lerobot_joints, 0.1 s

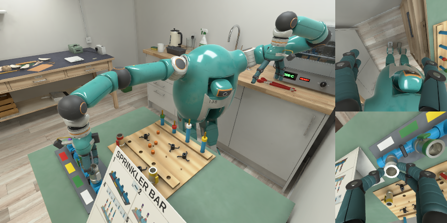R joints 59 90 -41 48 93 -94 158, 415 -693 138, 2 2 -100, -100 7 -2, 23, tips 0 -21 145, 12 19 146, -12 19 146. L joints 122 61 -63 114 -55 102 -3, 325 97 330, 0 0 -100, 0 -100 0, 126, tips 0 75 145, 12 -74 147, -12 -74 147. Torso joints 466. Base. Camera 899 -597 635, -79 29 -53, 34 94 2
{"right_j1.pos": 59.3, "right_j2.pos": 90.3, "right_j3.pos": -41.1, "right_j4.pos": 47.6, "right_j5.pos": 93.4, "right_j6.pos": -94.4, "right_j7.pos": 157.8, "right_grip.pos": 18, "right_thumb_x.pos": 0.0, "right_thumb_y.pos": -21.3, "right_thumb_z.pos": 145.5, "right_index_x.pos": 11.5, "right_index_y.pos": 19.0, "right_index_z.pos": 146.2, "right_middle_x.pos": -11.5, "right_middle_y.pos": 18.9, "right_middle_z.pos": 146.5, "left_j1.pos": 122.4, "left_j2.pos": 60.7, "left_j3.pos": -63.1, "left_j4.pos": 114.2, "left_j5.pos": -55.0, "left_j6.pos": 101.7, "left_j7.pos": -2.6, "left_grip.pos": 100, "left_thumb_x.pos": 0.0, "left_thumb_y.pos": 75.1, "left_thumb_z.pos": 145.4, "left_index_x.pos": 11.5, "left_index_y.pos": -74.0, "left_index_z.pos": 146.6, "left_middle_x.pos": -11.5, "left_middle_y.pos": -74.0, "left_middle_z.pos": 146.6, "t1.pos": 465.8, "forward.pos": 0.0, "left.pos": 0.0, "turn_left.pos": 0.0}

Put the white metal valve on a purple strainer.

{"right_j1.pos": 59.5, "right_j2.pos": 90.2, "right_j3.pos": -41.0, "right_j4.pos": 47.7, "right_j5.pos": 93.2, "right_j6.pos": -94.9, "right_j7.pos": 153.5, "right_grip.pos": 21, "right_thumb_x.pos": 0.0, "right_thumb_y.pos": -23.9, "right_thumb_z.pos": 145.4, "right_index_x.pos": 11.5, "right_index_y.pos": 21.5, "right_index_z.pos": 146.2, "right_middle_x.pos": -11.5, "right_middle_y.pos": 21.4, "right_middle_z.pos": 146.5, "left_j1.pos": 122.4, "left_j2.pos": 60.8, "left_j3.pos": -63.0, "left_j4.pos": 114.3, "left_j5.pos": -55.0, "left_j6.pos": 101.7, "left_j7.pos": -2.6, "left_grip.pos": 100, "left_thumb_x.pos": 0.0, "left_thumb_y.pos": 75.1, "left_thumb_z.pos": 145.4, "left_index_x.pos": 11.5, "left_index_y.pos": -74.0, "left_index_z.pos": 146.6, "left_middle_x.pos": -11.5, "left_middle_y.pos": -74.0, "left_middle_z.pos": 146.6, "t1.pos": 465.8, "forward.pos": 0.0, "left.pos": 0.0, "turn_left.pos": 0.0}
